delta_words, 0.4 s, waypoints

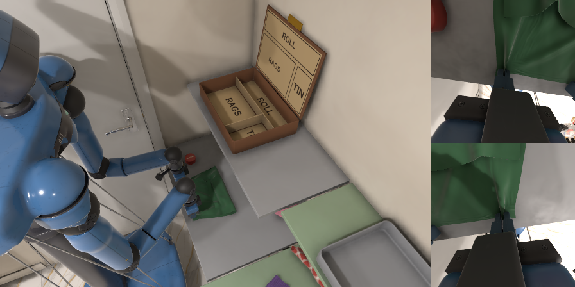R -166 1182 617, 0 100 1, 36 0 -93, 7. L -228 1182 777, 0 100 0, 36 0 -93, 2. Base. Camera 1196, -4 75 65, 100 5 0

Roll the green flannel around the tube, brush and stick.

R right 7 up 31 away 1 tipaway 2 tipright 4 close 1 L right 8 up 32 tipaway 2 cw 1 tipright 4 close 2 B500500500
